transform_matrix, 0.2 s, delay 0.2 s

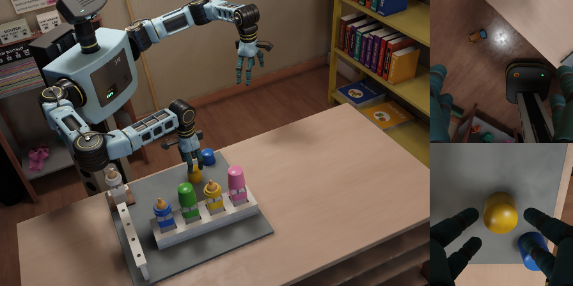R 463 -92 87, 0 0 -100, -76 65 0, 47, tips 19 -31 131, 19 31 131, -19 31 131, -19 -31 131. L 539 268 254, 0 0 -100, 0 -100 0, 112, tips 19 66 131, 19 -66 131, -19 -66 131, -19 66 131. Base. Camera 1146 -994 1107, -41 64 -64, 88 45 -11
right matrix: -0.647 -0.763 -0.004 0.463 -0.763 0.647 -0.001 -0.092 0.003 0.002 -1.000 0.087; gripper: 0.047; thumb: 0.019 -0.031 0.131; index: 0.019 0.031 0.131; middle: -0.019 0.031 0.131; ring: -0.019 -0.031 0.131
left matrix: 1.000 0.000 -0.002 0.539 0.000 -1.000 0.000 0.268 -0.002 0.000 -1.000 0.254; gripper: 0.112; thumb: 0.019 0.066 0.131; index: 0.019 -0.066 0.131; middle: -0.019 -0.066 0.131; ring: -0.019 0.066 0.131
base: 0.000 0.000 0.000

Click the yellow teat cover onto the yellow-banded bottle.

right matrix: -0.646 -0.763 -0.004 0.463 -0.763 0.646 -0.001 -0.093 0.004 0.002 -1.000 0.049; gripper: 0.035; thumb: 0.019 -0.024 0.131; index: 0.019 0.025 0.131; middle: -0.019 0.025 0.131; ring: -0.019 -0.025 0.131
left matrix: 1.000 0.000 -0.003 0.539 0.000 -1.000 0.000 0.268 -0.003 0.000 -1.000 0.254
